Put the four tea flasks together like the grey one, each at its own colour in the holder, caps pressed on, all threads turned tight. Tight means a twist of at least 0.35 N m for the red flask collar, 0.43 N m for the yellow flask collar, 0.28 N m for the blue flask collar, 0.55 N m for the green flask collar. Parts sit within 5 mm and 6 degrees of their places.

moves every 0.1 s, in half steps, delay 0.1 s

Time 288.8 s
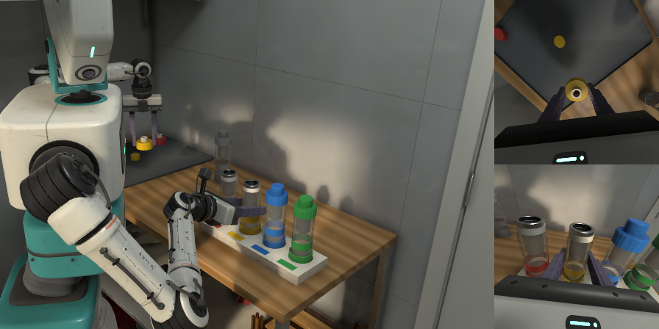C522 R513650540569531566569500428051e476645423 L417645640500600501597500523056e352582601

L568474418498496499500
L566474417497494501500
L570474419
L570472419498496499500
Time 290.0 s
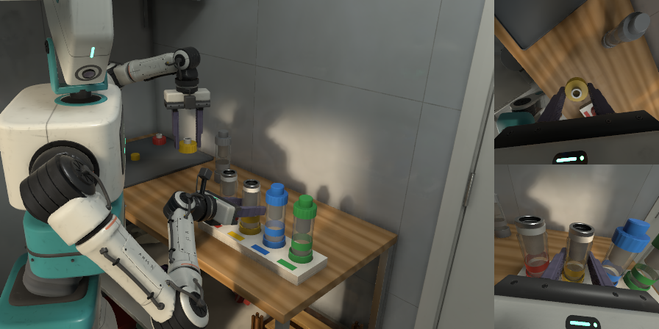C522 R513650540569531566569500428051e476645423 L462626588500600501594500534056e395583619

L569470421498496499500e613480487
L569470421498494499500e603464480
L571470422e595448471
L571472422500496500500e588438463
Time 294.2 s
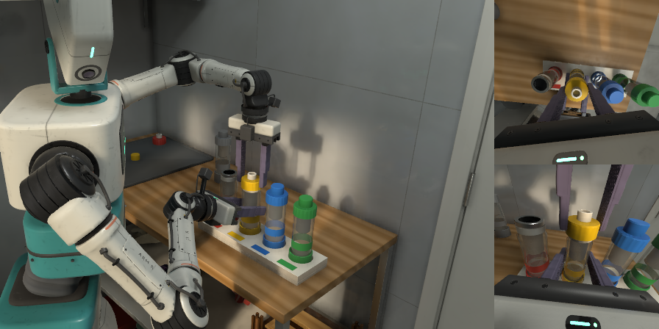C522 R513650540569531566569500428051e476645423 L509631536500600500581500442056e459567591

L500504500500608500500
L500504500499608502500
L500504500499608502500
L500504500499608502500
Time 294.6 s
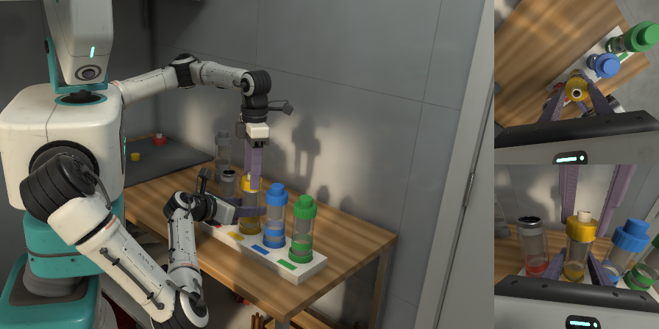C522 R513650540569531566569500428051e476645423 L509631536500600501514501401056e459569592

L498504499499610502500
L498504499499610502500e499504502
L498504499499608502500
L500504500499608502500
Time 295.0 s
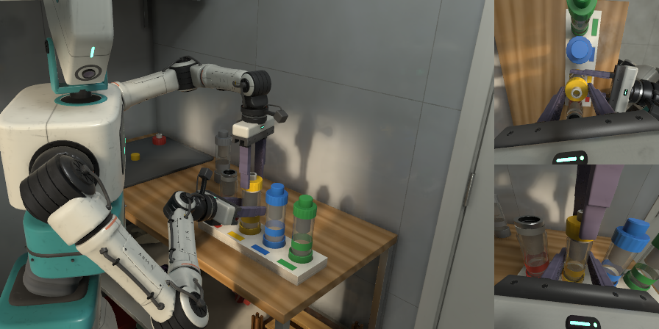C522 R513650540569531566569500428051e476645423 L509631536501600501437501422056e459571592

L500504500499608502500
L498504499499608502500
L498504499499608502500
L498504499499610502500
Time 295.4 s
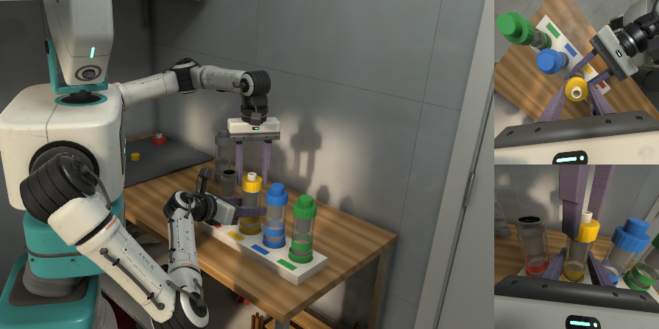C522 R513650540569531566569500428051e476645423 L509631536501600500400501492056e459573592

L498504499501610503500
L498504499501608503500
L498504499501608503500e500500500
L498504499499608502500
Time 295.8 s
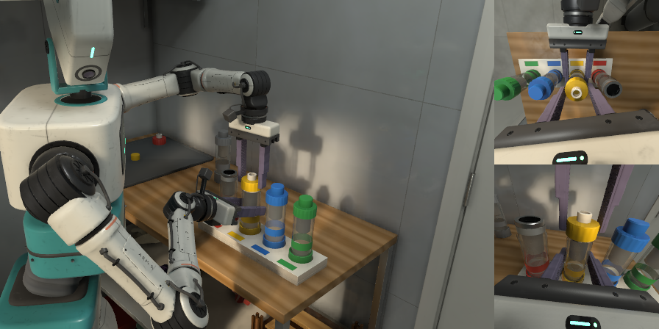C522 R513650540569531566569500428051e476646423 L509631536501600500426501567056e460575592

L498504499501608503500
L500504500501608503500
L500504500501610503500
L497504501500604500510
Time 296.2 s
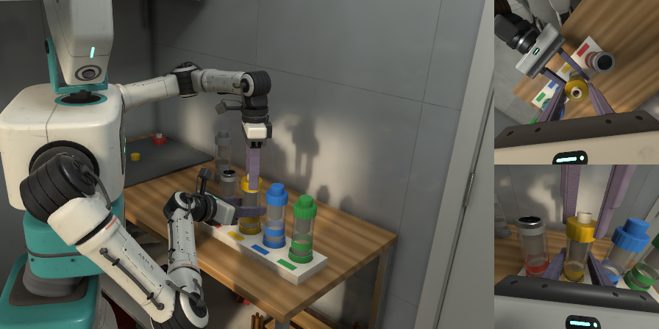C522 R513650540569531566569500428051e476645423 L509631536500600500498500600056e460576592

L497504501500580500500
R502500501 L500504500502554501500
L500504500502528501500
hold
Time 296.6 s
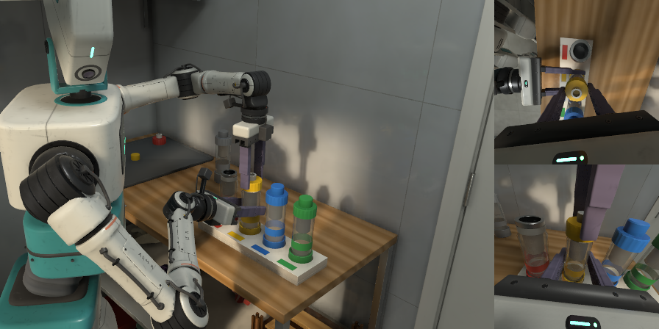C522 R513650540569531566569500428051e476645423 L509631536500600500556500583056e460577592

hold
hold
hold
hold
L500498500500456500500
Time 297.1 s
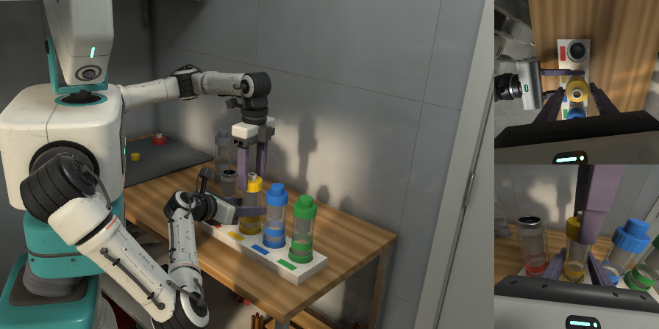C522 R513650540568531566569500428051e476645423 L509632536500600500559500581066e460578592

L500500500500412500500
L500500500500394500500e496490503
L500500500500394500500
L500500500500394500500
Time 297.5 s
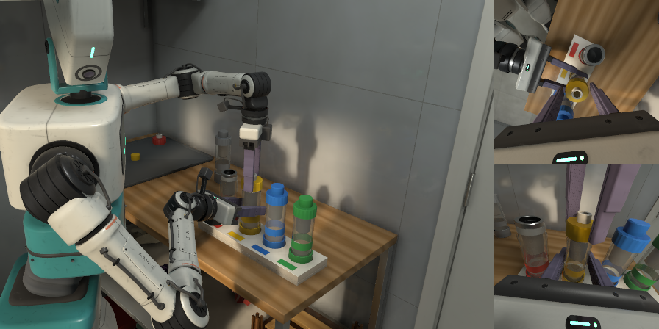C522 R513650540568531566569500428051e476645423 L509632536500600500511500599066e460577592

L500500500500394500500
L500500500500394500500
L502500501498396499500
L502500501498396499500e497488501
